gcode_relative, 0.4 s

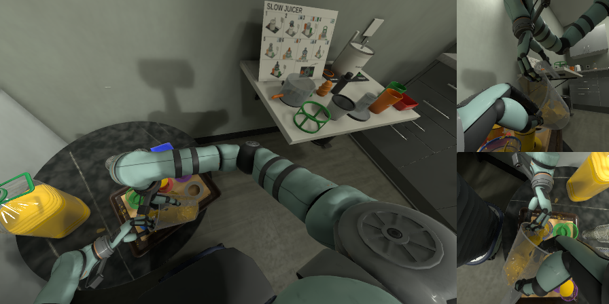R 397 -10 649, -40 -60 -69, 29 63 -72, 46, tips 13 13 105, 18 71 106, 3 72 106. L 378 75 555, -25 -84 -49, -69 51 -52, 0, tips 12 -34 104, 17 -44 105, 4 -45 104. Base. Head -29 39. Camera 245 -40 1172, 42 -37 -83, -45 -88 17

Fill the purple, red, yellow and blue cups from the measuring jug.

T1 G91 G1 X0.0 Y0.0 Z0.0 A0.0 B0.0 C0.0 S31.3
